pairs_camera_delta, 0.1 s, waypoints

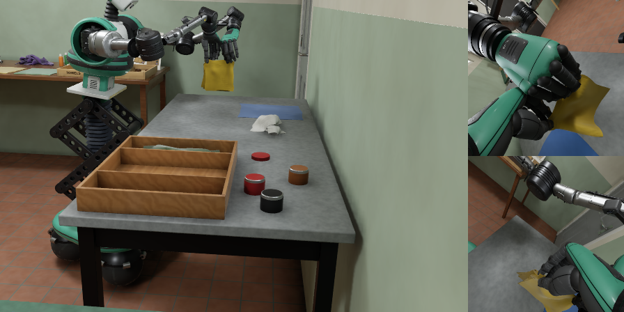R -120 -431 2114, -3 95 30, 7 -30 95, 0, tips 14 37 126, 22 51 126, 2 50 126, -13 48 122, -27 49 109. L -21 -428 2106, 16 97 20, 44 -25 86, 0, tips 15 -40 124, 21 -55 126, 5 -54 126, -12 -47 122, -28 -49 109. Base. Camera 1325, 3 -95 -32

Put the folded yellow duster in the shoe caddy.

R: position x=+0 y=+1 z=+0 rotation rx=+0.0 ry=+0.5 rz=-0.3 thumb thumb_x=+6 thumb_y=+38 thumb_z=-19 index index_x=-3 index_y=-18 index_z=-9 middle middle_x=+3 middle_y=-11 middle_z=-6 ring ring_x=+0 ring_y=-1 ring_z=+0 little little_x=+0 little_y=+1 little_z=+0 | L: position x=+1 y=+1 z=+0 rotation rx=+0.4 ry=-0.6 rz=+0.2 thumb thumb_x=+4 thumb_y=-33 thumb_z=-17 index index_x=-2 index_y=+20 index_z=-9 middle middle_x=+0 middle_y=+11 middle_z=-5 ring ring_x=+0 ring_y=+0 ring_z=+0 little little_x=+0 little_y=+0 little_z=+0 | base forward=+0 left=-12 turn_left=+0.0
